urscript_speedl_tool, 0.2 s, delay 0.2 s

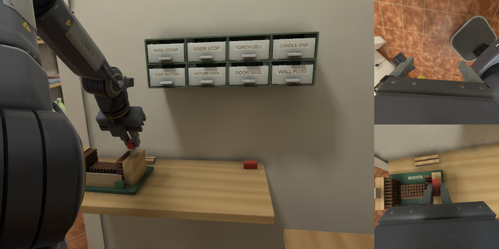R -164 271 760, 11 84 53, 98 0 -21, 17. L -601 143 480, -1 100 9, 63 8 -78, 110. Camera 395, -1 29 96, 100 4 0

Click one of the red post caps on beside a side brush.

speedl(in_tool([-0.014, 0.002, 0.011, 0.02, -0.01, -0.04]), a=5) # right
rq_move(254) # right
speedl(in_tool([0.000, 0.000, 0.000, 0.00, 0.00, 0.00]), a=5) # left
rq_move(0) # left
